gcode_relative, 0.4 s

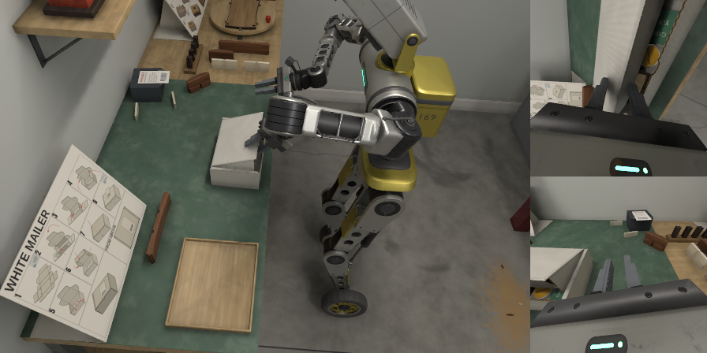R 418 -197 145, 95 1 -31, 8 -97 22, 20. L 414 64 119, 71 -3 -71, -71 2 -71, 36. Base. Camera 352 977 1082, 1 -64 -77, -100 -6 4

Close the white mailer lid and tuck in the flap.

T1 G91 G1 X14.0 Y-9.1 Z2.5 A-3.5 B2.0 C1.4 S20.1
T2 G91 G1 X-0.9 Y0.8 Z0.0 A0.5 B3.5 C-0.1 S45.4
